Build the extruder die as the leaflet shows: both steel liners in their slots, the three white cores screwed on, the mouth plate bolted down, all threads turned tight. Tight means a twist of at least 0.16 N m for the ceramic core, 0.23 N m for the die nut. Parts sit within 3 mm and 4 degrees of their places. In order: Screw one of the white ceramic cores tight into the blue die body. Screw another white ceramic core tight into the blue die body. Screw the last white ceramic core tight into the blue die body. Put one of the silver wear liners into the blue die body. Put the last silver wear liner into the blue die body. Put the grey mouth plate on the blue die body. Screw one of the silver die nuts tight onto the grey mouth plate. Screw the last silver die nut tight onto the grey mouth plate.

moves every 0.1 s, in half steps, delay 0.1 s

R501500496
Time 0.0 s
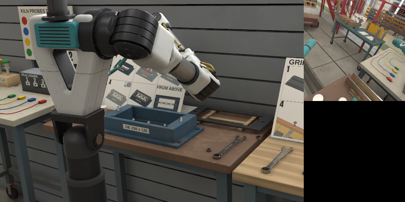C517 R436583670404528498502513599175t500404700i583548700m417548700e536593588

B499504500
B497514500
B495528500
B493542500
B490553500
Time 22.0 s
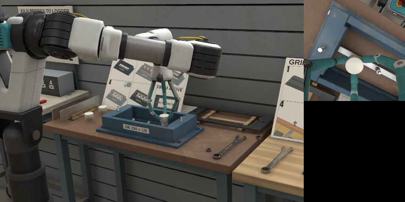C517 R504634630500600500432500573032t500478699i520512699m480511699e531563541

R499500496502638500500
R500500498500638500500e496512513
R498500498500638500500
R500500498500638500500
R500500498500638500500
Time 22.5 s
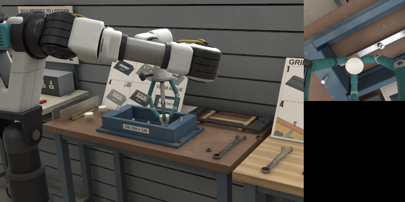C517 R504634630500600500522500598032t500478699i520512699m480511700e530565541

R500500498502638500500m516491494
R500500498502638500500e496514511
R500500498500638500500
R500500498500638500500
R500500498500640500500
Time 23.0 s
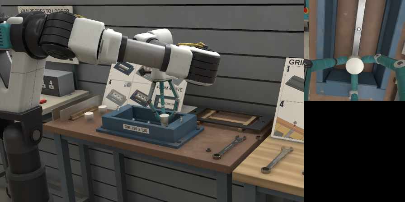C517 R503634630500600500593500537032t500478699i520512699m480512699e530568541

R500500498502640500500
R500500498502638500500e494514513
R501500496500630500500
R502500498500594500500t500510497i485492495m515489494
R501500496500554500500
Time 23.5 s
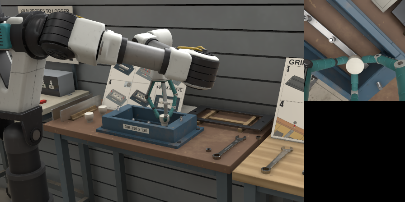C517 R503634631500600500586500448032t500479699i520512699m481512699e529570541

hold
hold
hold
hold
R500500498500496500500t500506499i492496498m508495498
R500500498500486500500t500501500i500500501m500500501
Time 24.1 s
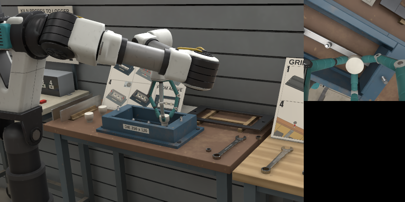C517 R503634630500600500581499441032t500478699i520512699m481511699e529570541

R500500498500450500500t500499500i501500500m499500500
R501500496500408502500t500498500i501500500m499501500
R501500496500378502500t500498499i502500499m499501499
R502500498500366502500t500498500
R502500498500362500500
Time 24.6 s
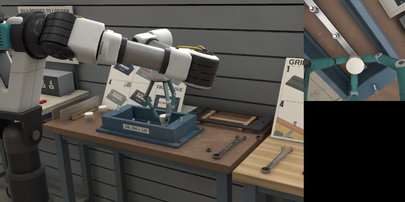C517 R503634630500600500600500496038t500475698i523513699m478513699e529569541

R502500498500360500500e504486511
R502500498500360500500
R502500498500360500500
R502500498500360502500
R501500496500360502500
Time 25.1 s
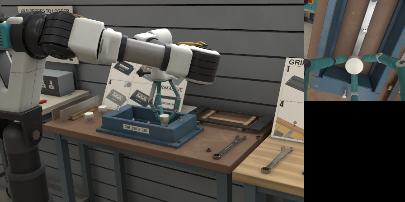C517 R503634631501600500558500581039t500475699i523513699m478513699e530566541

R501500496500360502500
R499500496500360500500
R500500498500360500500t500499500m499501500e503490516
R500500498500360500500
R502500498500360500500
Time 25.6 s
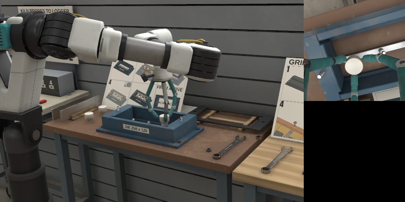C517 R503634631500600500464500593040t500474699i523513699m477514699e531564541

R501500496500360500500
R502500498500360500500t500499500i501501500m499500500
R502500498500360500500i501501501
R502502498500358500500
R501500496500358500500e502490510
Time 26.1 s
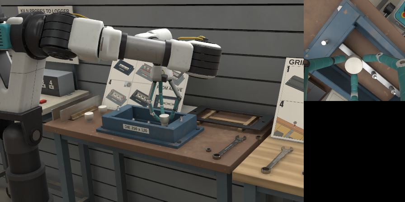C517 R503634631500600500402500521042t500473699i524514699m476514699e531562541

R501500496500360500500
R500500498500360500500
R500502498500360500500
R500500498500360500500
R501500496500360500500
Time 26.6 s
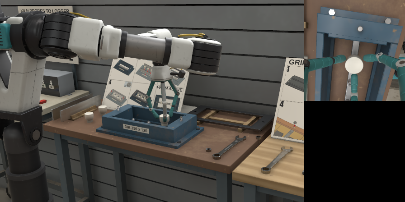C517 R503634631500600500429500429042t500473699i524514700m476514699e532560541

R501500496500360500500e502488512
R502500498500360502500
R502500498500366502500
R502500498500404500500
R501500496500446500500
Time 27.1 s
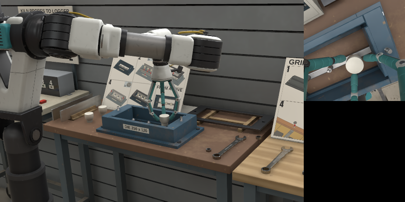C517 R503634630500600500515500401042t500473699i524514700m476514699e532558541

hold
R500500498
hold
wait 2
R502500498500502500500t500502501i497498500m502499501
R501500496500506500500t500504501i496497500m504498501
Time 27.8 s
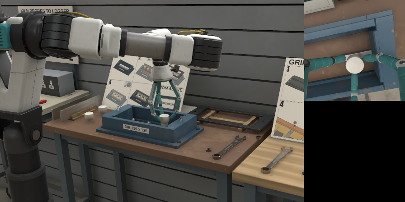C517 R503634631500600500523500403042t500473699i524514700m476514699e532558541

R502500498500516500500t500504500i496497500m504498500
R501500496500530500500t500505500i495497500m505497500
R502500498500564500500t500504498i495498498m505497498
R501500496502598500500t500508497i489495496m509494496
R501502496502622500500t500509497i488495496m510493496
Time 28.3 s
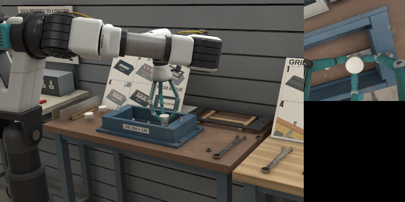C517 R503634631500600500501500400034t500477699i521511700m481512700e532559541

R501500496500634500500
R499500496500636500500
R499500496500638500500m510495497e497508517
R499500496500638500500t500509498i488495497m511494497
R499500496500638500500
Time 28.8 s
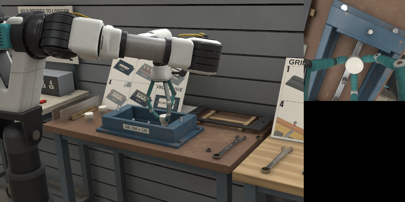C517 R503634631500600500420500440033t500477699i521511699m481511699e532560541

R499500496500638500500t500510497i487494496m512493496
R499500496500638500500t500512497i485493496m514493496
R499500496500638500500i485493495m515492495
R499500496500638500500
R499500496500638500500e497510515
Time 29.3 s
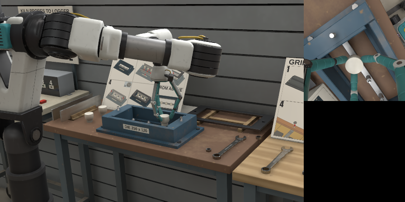C517 R504634631500600500405500533032t500477699i520511699m480511699e531563541

R499500496500638500500i485492495
R499500496502640500500
R499500496502640500500
R499500496502638500500
R499500496500638500500
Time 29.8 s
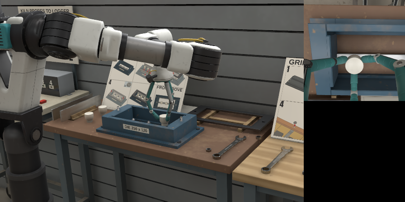C517 R504634630501600500475500597032t500478699i520511699m480511699e531565540

R500500498500638500500e497512515
R498500498500638500500
R498500498500638500500t500509497i488493496m513493496
R500500498502638500500t500507498i490494497m511495497
R500500498502638500500t500509498i489493496m513494496
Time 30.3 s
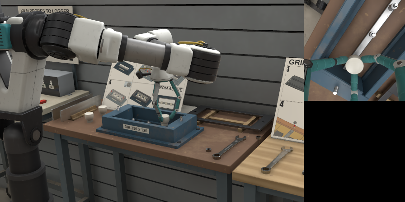C517 R504635630500600499565500576032t500478699i520511699m480511699e530567541

R500500498502638500500t500510498i487492496m514492496
R500500498502638500500t500511497i484491495m515491495e494514511
R500500498500638500500
R500500498500638500500
R500500498500632500500t500507499i489494497m510494497
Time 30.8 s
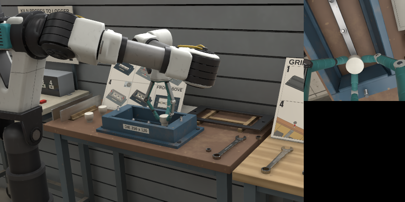C517 R503635630500600500599500488032t500478699i520512699m481512699e529569541

R502500498502596500500t500507498i488493496m511493496
R502500498502554500500t500506498i489494496
Rt500507498m510493497
hold
Ri488494497
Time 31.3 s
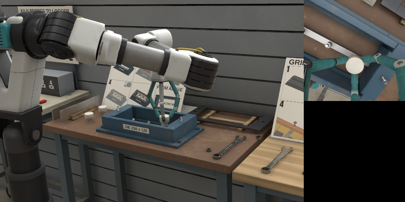C517 R503635630500600500580500441032t500478699i521511699m481512699e529571540

hold
R502500498500498500500t500503499i494497498m505497498
R500500498500494500500t500501500i500500499m501500500
R500500498500470500500t500499500i501500500m499500500
R502500498500428500500t500498500i501500500m499501500
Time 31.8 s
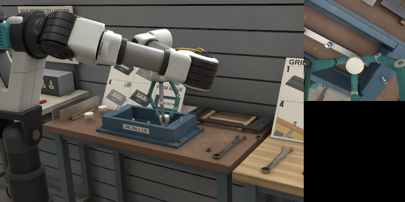C517 R503635631500600500583500444035t500477699i522513699m479512699e529571541

R501500496500392500500t500498500i502500500m499501500e504488511
R501500496500370500500t500497500i502501500m499502500
R501500496500364500500t500498500i501501500
R502500498500360502500m498501500
R502500498500360502500t500499500
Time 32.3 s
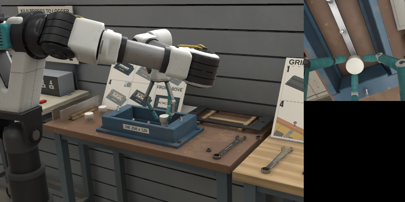C517 R503634631500600500597500525041t500474699i523513699m477514700e530568541

R502500498500360500500m499500500
R501500496500360500500i501500500e503488514
R499500496500360500500t500499500
R499500496500360500500
R500502498500360500500i500501500
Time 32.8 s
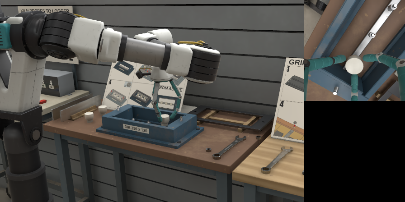C517 R503634631500600500532500595042t500472699i524513699m476514700e530565540

R502500498500360500500
R501502496500360500500
R501500496500360500500
R502500498500360500500e503488516
R502500498500360500500
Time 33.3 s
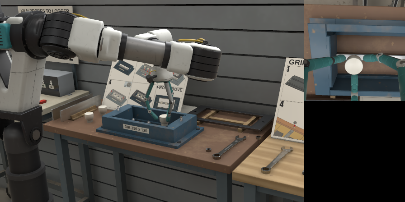C517 R503634630500600500438500579043t500472699i524514699m476514700e531564540

R502500498500360500500
R502500498500360500500
R501500496500360500500
R502500498500360500500
R499500496500360500500
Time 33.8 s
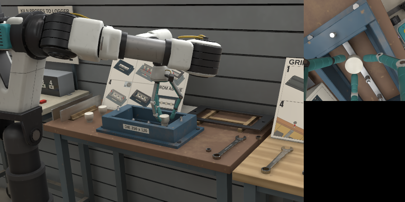C517 R503634630500600500400500491043t500472699i524514699m476514700e532561541

R500500498500360500500
R500500498500360500500e501490516
R502500498500360500500
R502500498500360500500
R501500496500360500500
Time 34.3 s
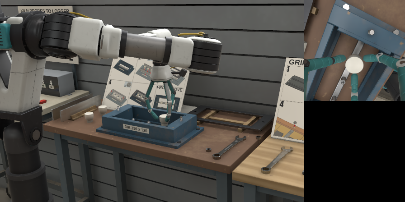C517 R503634631500600500452500412043t500472699i524514699m476514700e532559541

R501500496500360500500
R501500496500382500500
R502500498500424500500
hold
hold
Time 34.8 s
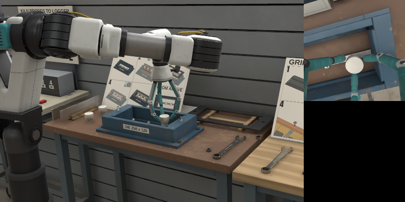C517 R503634630501600500522500402043t500472699i524514699m476514700e532558541

hold
hold
R499502496500502502500t500502500i498499500m502498500
R499502496500506502500t500504500i497498500m504497500
R501500496500516500500i497498500m504497500
R502500498500530500500t500504500i497498500m504498500
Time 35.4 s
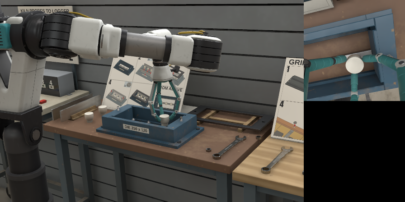C517 R503635630500600500520500402036t500475699i522513699m480512700e532559541

R502500498500564500500t500499500i500500501m501500500
R502500498502598500500t500504499i494497499m506496498e498504513
R502500498502624500500t500509498i488494496m511491496
R502500498502634500500t500508498i489495496m510493496
R502500498500636500500m510493497
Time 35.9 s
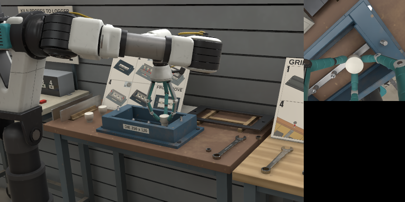C517 R503635631500600500457500410033t500477699i520511699m481511699e532559541

R502500498500638500500
R499500496500638500500i491495497
R499500496500638500500
R499500496500638500500e497508517
R501500496500638500500
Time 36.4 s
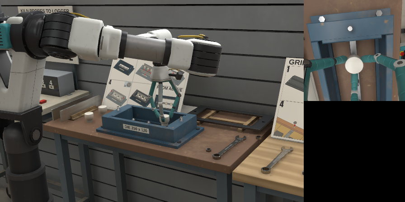C517 R503635631500600500401500485033t500476699i520511699m481511699e531562541

R501500496500638500500t500509498i489495497m512494496
R501500496500638500500t500510497i488494496m514493495
R499500496500638500500t500512497i486493496m515491495
R499500496500638500500t500511497
R499500496500638500500
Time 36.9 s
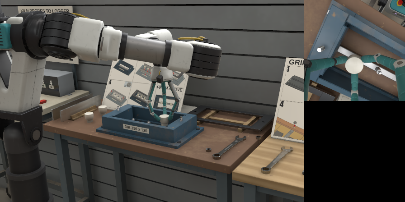C517 R504635631501600500432500573032t500477699i520511699m481511699e531563541

R499500496500638500500i487493496m516491495e497510515
R499500496500640500500
R499500496500640500500
R497500496502638500500
R497500496502638500500
